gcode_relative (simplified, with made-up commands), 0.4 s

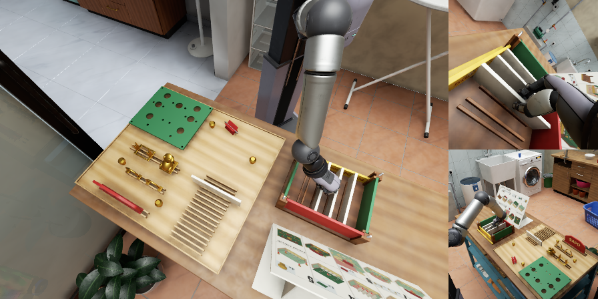R 474 -380 57, 2 3 -100, 89 45 4, 3, tips 12 31 104, 20 46 106, 6 47 105, -9 36 47. Base. Camera 521 -757 748, -42 24 -88, 53 85 -3

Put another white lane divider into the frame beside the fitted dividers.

G91 G1 X0.0 Y0.0 Z0.0 A0.0 B0.0 C0.0 S0.0
M100 (thumb) -1.5 -9.0 4.0
M100 (index) 1.2 5.4 2.5
M100 (middle) 0.5 2.3 1.8
